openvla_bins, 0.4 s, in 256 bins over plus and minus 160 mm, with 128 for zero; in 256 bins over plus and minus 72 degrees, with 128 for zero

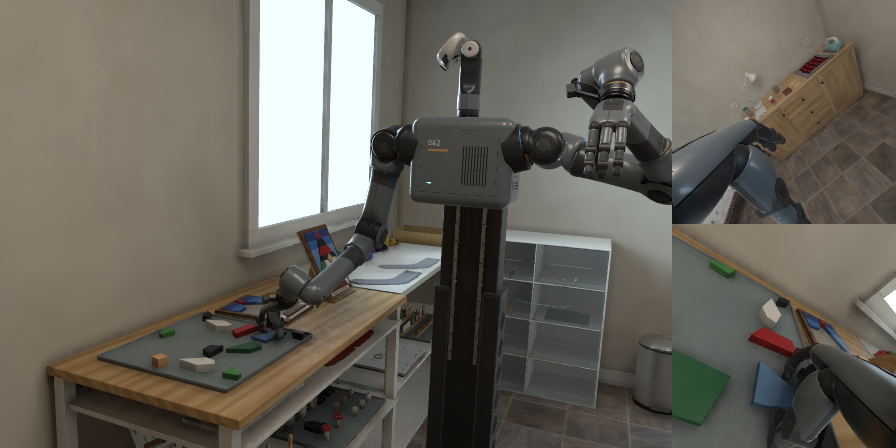R -192 336 1690, -2 99 15, -55 -14 82, 23, tips 17 19 108, 26 73 109, 6 44 75, -13 40 66. L 494 -105 1073, -3 99 15, 47 -12 87, 96, tips 17 13 122, 29 -106 123, 6 -107 125, -18 -107 121. Base. Camera 603, 3 -99 -15

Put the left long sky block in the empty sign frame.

128 129 128 128 128 128 41 128 133 128 127 124 128 128 128 128 128 128 128 128 128 128 128 128 128 255 128 128 128 128 128 128 128 128 128 128 128 128 128 128 128
